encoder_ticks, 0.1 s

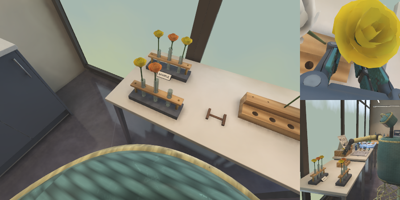R joints 147 76 32 117 78 60 -135, 706 -495 158, 50 -4 -86, -8 -100 0, 31. Torso joints 519. Camera 119 29 601, 57 25 -79, 41 -91 0
3720,2914,2411,3380,2940,2733,514,31,519

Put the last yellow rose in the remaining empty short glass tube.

3720,2914,2411,3379,2941,2734,514,7,519
